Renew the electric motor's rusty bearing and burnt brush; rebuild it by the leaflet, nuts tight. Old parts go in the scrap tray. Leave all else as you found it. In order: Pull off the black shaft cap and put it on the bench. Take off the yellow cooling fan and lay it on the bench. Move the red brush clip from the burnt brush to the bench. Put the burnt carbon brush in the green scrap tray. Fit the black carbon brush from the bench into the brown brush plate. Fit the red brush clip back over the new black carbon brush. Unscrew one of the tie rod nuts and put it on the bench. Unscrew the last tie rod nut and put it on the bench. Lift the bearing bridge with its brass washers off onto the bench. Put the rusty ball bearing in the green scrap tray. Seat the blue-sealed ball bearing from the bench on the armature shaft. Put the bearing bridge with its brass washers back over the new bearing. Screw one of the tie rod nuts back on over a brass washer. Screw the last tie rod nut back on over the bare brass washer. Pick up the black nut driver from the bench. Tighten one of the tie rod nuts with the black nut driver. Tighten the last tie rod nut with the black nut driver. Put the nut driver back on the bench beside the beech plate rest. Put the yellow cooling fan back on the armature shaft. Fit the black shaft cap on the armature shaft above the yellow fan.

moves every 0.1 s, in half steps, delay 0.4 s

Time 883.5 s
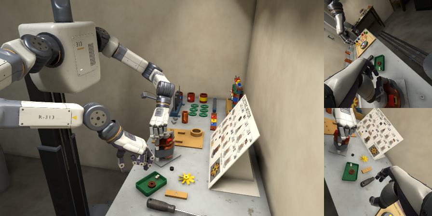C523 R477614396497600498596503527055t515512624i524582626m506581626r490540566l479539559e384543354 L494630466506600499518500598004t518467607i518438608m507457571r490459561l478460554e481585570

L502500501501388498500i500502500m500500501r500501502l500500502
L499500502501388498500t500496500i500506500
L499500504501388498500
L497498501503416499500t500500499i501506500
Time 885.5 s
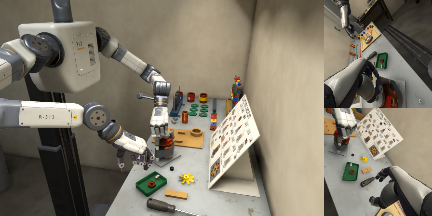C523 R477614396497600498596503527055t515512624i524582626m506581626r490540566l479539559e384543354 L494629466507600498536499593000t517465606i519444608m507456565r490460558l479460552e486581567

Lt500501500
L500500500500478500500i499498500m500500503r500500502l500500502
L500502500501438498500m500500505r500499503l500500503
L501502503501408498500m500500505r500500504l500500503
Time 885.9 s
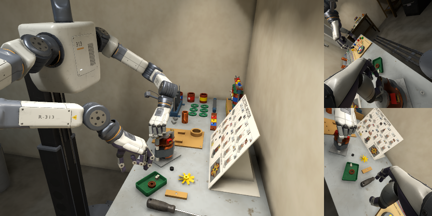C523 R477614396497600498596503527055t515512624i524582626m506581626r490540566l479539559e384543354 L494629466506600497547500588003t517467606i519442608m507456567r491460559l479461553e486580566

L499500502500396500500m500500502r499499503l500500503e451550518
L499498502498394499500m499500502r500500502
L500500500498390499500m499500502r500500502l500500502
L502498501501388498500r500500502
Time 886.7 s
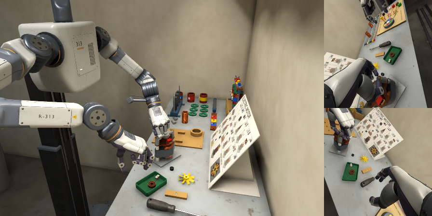C523 R477614396497600498596503527055t515512624i524582626m506581626r490540566l479539559e384543354 L494630467506600503450500586005t517468606i518439608m506457573r490460565l478461558e471596566

L498500499503442499500t500502500i500503500
L500502500502496501500t501500499i500502498
L502504501502554501500t501498498i501504497m500500498r500500498l500500498
L501502503502592501500m500500497r500500497e546466588
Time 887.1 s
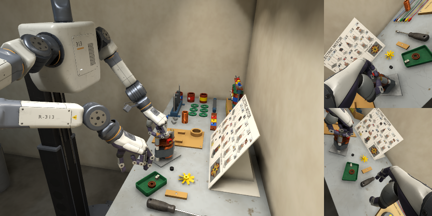C523 R476614396497600498596503527055t515512624i524582626m506581626r490540566l479539559e384543354 L494629467502600506404500526000t517465606i519442608m506457574r490460566l479461559e460606548

L501500503500608500500i501504499m500500497l500500497
L500502500500612500500t500496498i501505498m500500497r500500497
L499502497500614500500t500495498i501506497m500500497r500500497l501499498
L499502497499612502500i501507497m500500497l501499498
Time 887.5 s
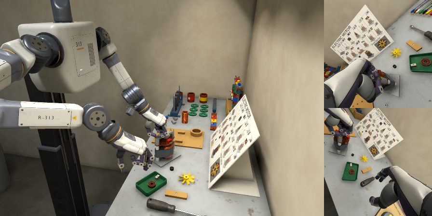C523 R477614396497600498596503527055t515512624i524582626m506581626r490540566l479539559e384543354 L494629467503600507406500535000t518465606i519443607m506457573r490460565l479461558e463604555

L498502499499610502500t500495498m500500497r500500497l500499498
L498502499499608502500i501508496m500500497l500500498
L498502499499608502500m500500497r500499497l500500498
L498502499499596502500m500500497l500499498
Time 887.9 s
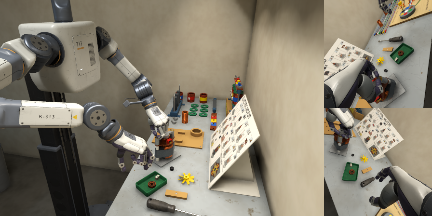C523 R477614396497600498596503527055t515512624i524582626m506581626r490540566l479539559e384543354 L494629466507600504457500590000t518464605i519443608m506457569r490460561l479460555e475591569

L498500499497562501500
Lm500499498r499499498l500499499
hold
hold
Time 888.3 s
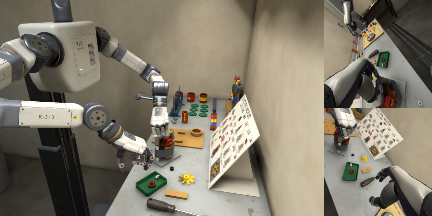C523 R477614396497600498596503527055t515512624i524582626m506581626r490540566l479539559e384543354 L494629466507600499530499596000t518464605i518444608m506457565r490459558l479460553e486579568

Lm500499499r500499499
Lt500497499i500503498r500499500
Lt500501500i500499500m500501500r500501500
Lt500503500i500497500m500501501r500501500
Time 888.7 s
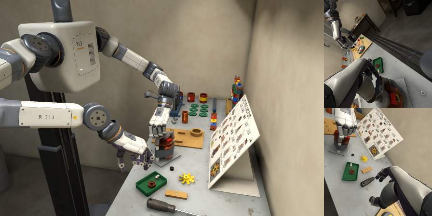C523 R477614396497600498596503527055t515512624i524582626m506581626r490540566l479539559e384543354 L494629465506600496546500589000t517465605i519444608m506455563r490458556l478458551e487579566

Lt500504501i499496500
Lt500501500
Li499497500m500501505r500501502l501502502
L500502500500476500500t500499500m500501507r500501506l501503503
L500502500502436501500t500500501i500499500m500500508r500501505l500502505e467536524
L501500503500404500500m500499506e445558526
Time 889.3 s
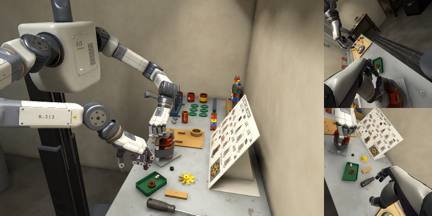C523 R477614396497600498596503527055t515512624i524582626m506581626r490540566l479539559e384543354 L494629466506600496546500589004t517468606i518440608m506456563r490459556l478458551e487579566

L501498503501392498500r500500502l500500503
L501498503501390498500r500500502
L500498500499388497500m500500501r500500502l501500502
L500498500499388497500m500500501r500500502
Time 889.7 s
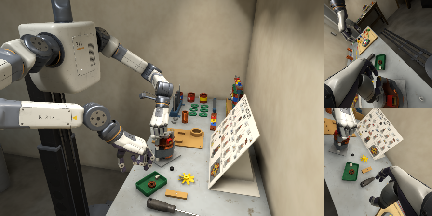C523 R477614396497600498596503527055t515512624i524582626m506581626r490540566l479539559e384543354 L494630466506600500511499599004t517467606i518438608m506457572r490460562l478461556e481585570

L500498500501388498500r500500502l501500502
L500500500500388500500t500496500i500506500r500500502
L499500502501388498500l500500501
L499500502503410499500t500496500i501506500
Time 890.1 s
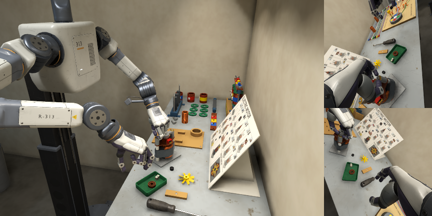C523 R477614396497600498596503527055t515512624i524582626m506581626r490540566l479539559e384543354 L494630467505600504438500579005t517467607i518438608m506456574r490460564l479461558e469598565

L498500499503452499500t500502499i500501499
L501502498503508499500t501499498i501503497m500500499r500500499l500499499
L502502501502562501500t501498498i501504497m500500497r500500497l501499498e535480560
L502500501502598501500l501500497
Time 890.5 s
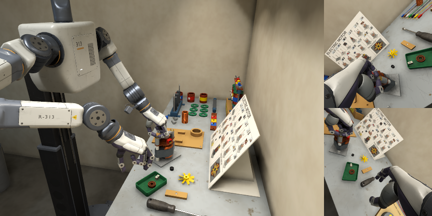C523 R476614396497600498596503527055t515512624i524582626m506581626r490540566l479539559e384543354 L494629467501600506401500517000t517464607i518443609m506456574r490460566l479461560e457607547

L502500501500610500500t500496498i500504498m500500497r500500497l501500497
L500502500500614500500i501505498m500500497r500500497
L500502500499612502500t500495498i501506498m500500497r500500497l500500498
L500502500499612502500t500494497i501507497m500500497r500500497l500500498
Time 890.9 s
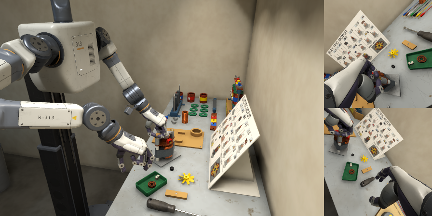C523 R477614396497600498596503527055t515512624i524582626m506581626r490540566l479539559e384543354 L494630467503600507411500546000t518465606i519444607m506456571r490460564l479461558e462604555

L498502499499610502500m500500497l500499498
L500502500499610502500m500500497r500499498l501499498
L500502500499608502500
L500500500497590501500t501497498i501504498r500500499l500500499
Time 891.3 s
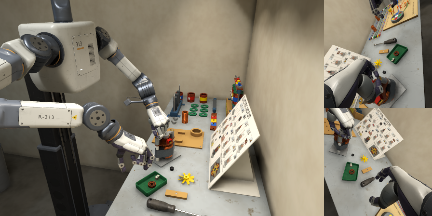C523 R477614396497600498596503527055t515512624i524582626m506581626r490540566l479539559e384543354 L494630466507600503470499595000t517465606i519444608m506456568r490460560l479461555e474592569

L500500500497550501500t500499500i500501500m500500501r500501501l500501501
Lt500502500i500498500m500500502
Lt500503500i500497500l500500501
hold
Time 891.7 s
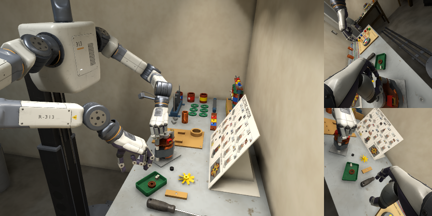C523 R477614396497600498596503527055t515512624i524582626m506581626r490540566l479539559e384543354 L494630466507600498540499592000t517465606i519444608m506456565r490460558l479460553e485581567

Lt500501500
L501500498500482500500i500498500m500500501r500500501l500500501
L500500500500444500500i499498500m500500504r500500502l501501502e476520523
L499500502500410500500m500500505l501502503e450552526
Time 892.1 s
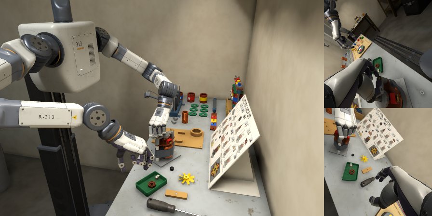C523 R477614396497600498596503527055t515512624i524582626m506581626r490540566l479539559e384543354 L494630466507600497546500589004t517468606i519441608m506456567r491460560l478460554e486580566

L499500504500394500500t500500501m500500505r500500502
L499500502500390500500m500500502r500500502l500500502e432570493
L502498501501388498500m500500502r500500502
L502500501501388498500r500500502l500500501
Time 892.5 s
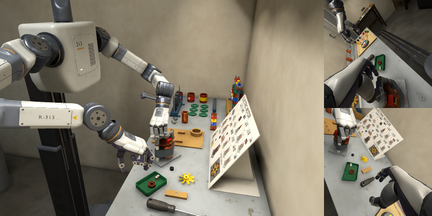C523 R477614396497600498596503527055t515512624i524582626m506581626r490540566l479539559e384543354 L494630466507600499514500599005t517467606i518439608m506457570r491461561l479461556e481585570

L502500501501388498500l500500502
L500500500501386498500t500495500i500505500m500500501r499499502
L499498502501388498500l500499501
L497498501501404498500i501505500e456528408
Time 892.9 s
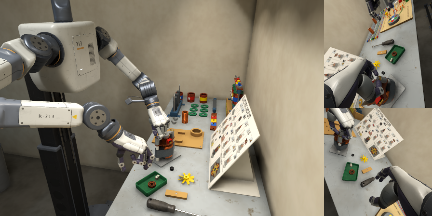C523 R477614396497600498596503527055t515512624i524582626m506581626r490540566l479539559e384543354 L494630467505600504442499581005t517468607i518439608m507457573r491461564l479461558e468599565

L497500501503444499500t501502499i501505500
L500502500503496499500t501501498i501502498
L502502501502554501500t501498498i501504497m500500498r500500498l501500498
L500502500502592501500m500500497r500500497
